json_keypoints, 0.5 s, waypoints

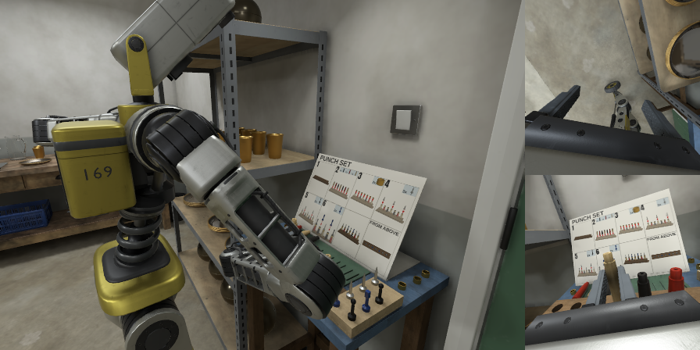R 389 -88 102, 99 7 7, 7 -100 0, 20. L 120 471 144, 0 0 -100, 78 -63 0, 110. Base. Camera -79 -628 482, 54 80 -28, 83 -56 -2
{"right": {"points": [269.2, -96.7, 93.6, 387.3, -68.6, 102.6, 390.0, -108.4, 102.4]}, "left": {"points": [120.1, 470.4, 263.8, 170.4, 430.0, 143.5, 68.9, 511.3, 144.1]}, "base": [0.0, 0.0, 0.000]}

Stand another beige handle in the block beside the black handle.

{"right": {"points": [269.4, -96.0, 81.4, 388.1, -77.8, 90.1, 389.5, -97.8, 90.0]}, "left": {"points": [120.1, 470.4, 263.8, 170.3, 430.0, 143.5, 68.8, 511.3, 144.1]}, "base": [-0.1, 0.0, 0.000]}
